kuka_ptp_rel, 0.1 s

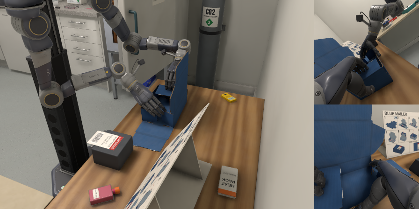R joints -72 4 25 93 -43 -64 105, 454 38 859, 40 43 -81, 78 -63 5, 96, tips 15 -28 114, 21 120 115, 4 123 115, -13 123 112, -28 117 92. L joints 53 36 -54 64 89 -92 -94, 461 189 875, 1 -40 -91, -3 91 -40, 52, tips 15 -13 125, 21 -80 125, 3 -81 125, -12 -81 122, -28 -83 109. Torso joints 641. Base. Camera 841 -853 1507, -33 76 -56, 92 39 -1

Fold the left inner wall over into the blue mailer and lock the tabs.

R: PTP_REL {A1 0.01, A2 0.02, A3 0.01, A4 0.06, A5 0.03, A6 -0.06, A7 -0.08}
R: SET_little({little_x 0.9, little_y -0.8, little_z 0.9})
L: PTP_REL {A1 -0.18, A2 0.97, A3 -2.59, A4 1.32, A5 -2.28, A6 1.94, A7 1.75}
L: GRIP(53.0)
L: SET_middle({middle_x 1.1, middle_y 0.3, middle_z 0.6})
